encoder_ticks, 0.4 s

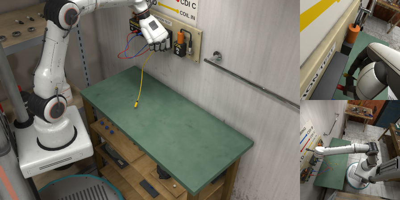R joints -28 20 85 -52 83 95, 663 221 285, 21 29 -93, 25 -94 -24, 0, tips 24 53 154, 26 78 157, 9 64 89, -15 61 80, -32 60 72. Torso joints 491. Base. Camera 67 -999 1049, 31 71 -63, 91 -41 -2
1728,2273,3011,1459,2995,3127,0,24,53,154,26,78,157,9,64,89,-15,61,80,-32,60,72,491,0,0,2048

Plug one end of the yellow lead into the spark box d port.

1731,2292,2984,1458,3000,3119,0,29,79,139,32,52,140,9,64,90,-15,61,79,-31,59,73,491,0,0,2048
